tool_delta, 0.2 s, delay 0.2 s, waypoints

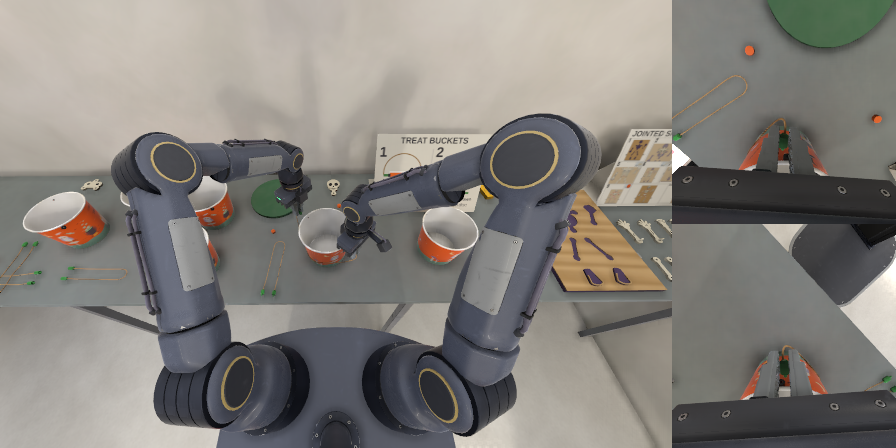R 55 631 345, 0 100 0, -66 0 -75, 10. L -129 631 506, 0 100 0, 66 0 75, 10. Base. Head 0 54. Camera 777, 0 81 58, 100 0 0

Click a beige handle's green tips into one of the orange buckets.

R494491505500500501490 L493507504499501499490 B500500500 E500500
